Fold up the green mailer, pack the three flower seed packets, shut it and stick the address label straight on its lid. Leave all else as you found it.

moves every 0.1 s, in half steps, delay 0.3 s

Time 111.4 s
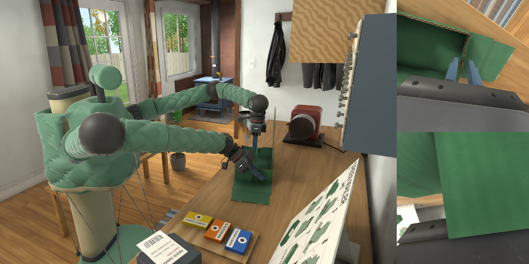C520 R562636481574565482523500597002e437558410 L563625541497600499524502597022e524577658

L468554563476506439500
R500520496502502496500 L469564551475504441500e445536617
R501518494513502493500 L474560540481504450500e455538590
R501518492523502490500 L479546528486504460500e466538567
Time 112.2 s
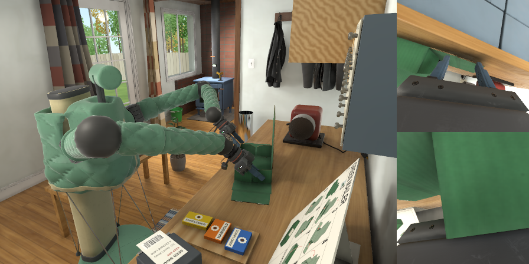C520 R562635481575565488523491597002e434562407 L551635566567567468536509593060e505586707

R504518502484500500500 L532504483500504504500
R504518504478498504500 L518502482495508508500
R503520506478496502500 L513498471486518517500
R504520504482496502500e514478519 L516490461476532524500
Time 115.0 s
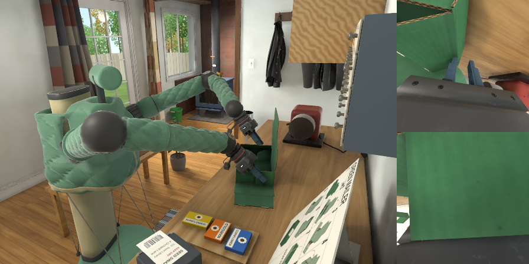C520 R563635478571566476530502595003e438558411 L571623537557577470534511593025e516565673

R500512504502488498500 L489508485485508507500
R498514504502482498500e476524474 L478504476469518513531e495534552
R499516510504478496500 L468504457454530516500
R499518512504478496500 L465514448453534512496
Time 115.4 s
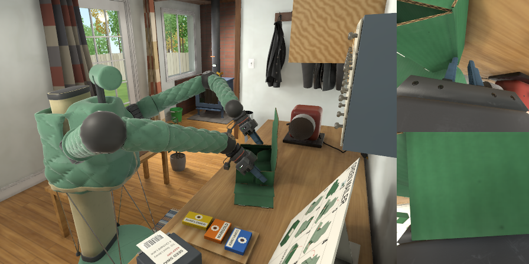C520 R563635477572566476530502595003e438558411 L571623537557577470534512593027e516565674

R502520502502484496500 L485526462480516504500
L504528478510492497481
L517532486533474493500
L523534492539468492500e509438423
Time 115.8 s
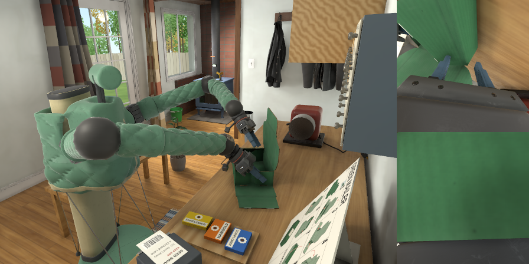C520 R562635477573566484521500598003e434561407 L565623531542569442547538580057e515576684

L516528496527478494500
hold
hold
hold
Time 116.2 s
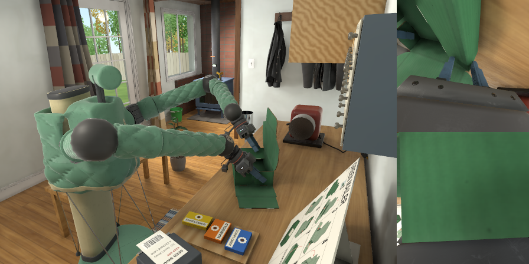C520 R562635477574566485519500598002e433562406 L566627529551575459537523590039e518570672

L506510499502500500497
L506514499504496500490
L500528498516472500500
L493542491526452496494
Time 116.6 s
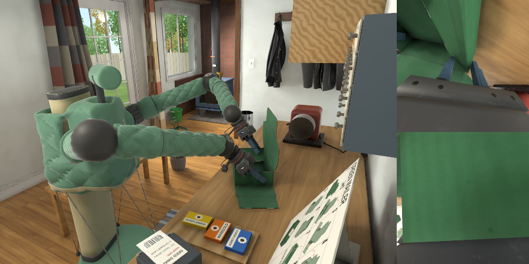C520 R562635477574566486519500598002e433562406 L567628529553577464534519592039e518568670

L493554491528456497500
L493560493522474498490
L498538504512490501490
L499522508504498502490
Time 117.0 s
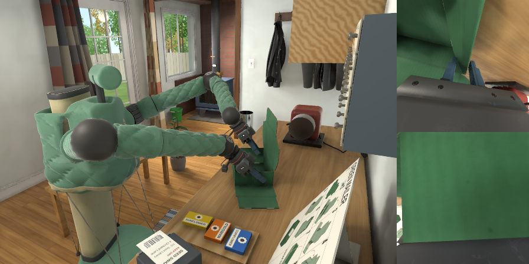C520 R562635477574566486519500598002e433562406 L567630530559578482517510598029e520564660

L501516508500500504490
L501516506502500504490
L502516504504500502490
L502516502506500503490
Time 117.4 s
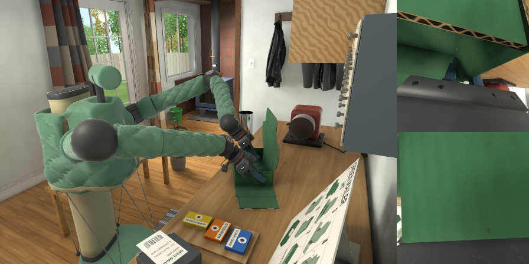C520 R562635477574566486519500598002e433562406 L566634530562578497505500600024e520563652

L502516502506500503490
hold
hold
hold
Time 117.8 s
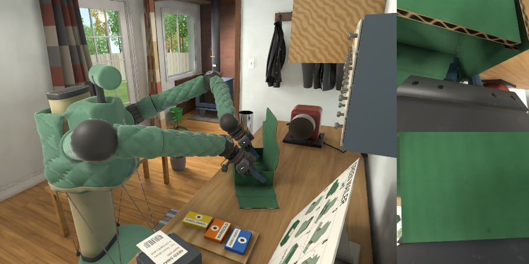C520 R562635477574566486519500598002e433562406 L566634531562578496506501600022e520563653

L502510502
L502506502
L502504502
hold
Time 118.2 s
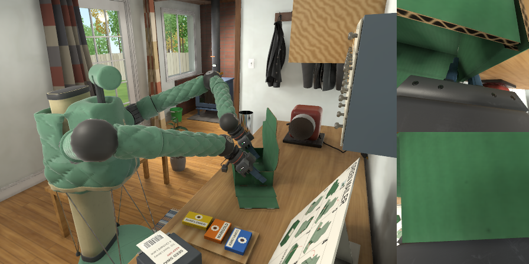C520 R562635477574566486519500598002e433562406 L566634531562578495505501600021e520563653

hold
L504506500502500500490
hold
hold
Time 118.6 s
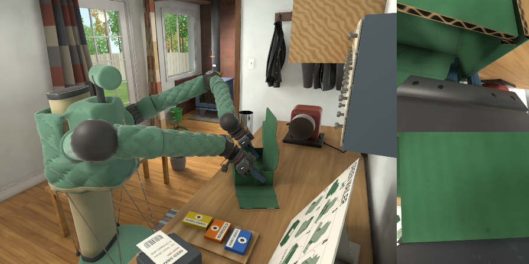C520 R562635477574566486518500598002e433562406 L566634531561579496505501600019e520563653

L504506498504500500492
L504506496504500500492
L504502496504500500492
L504496496
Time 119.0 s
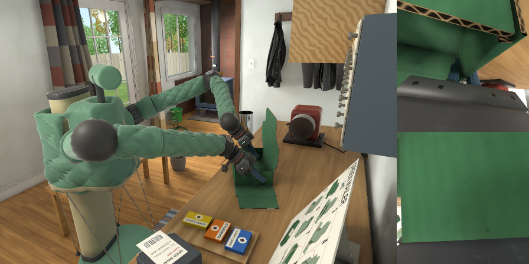C520 R562635477574566486518500598002e433562406 L566634531561579496505501600016e520563654

hold
L503500494500502498494
L503502494500502498494
L503502492500500498495
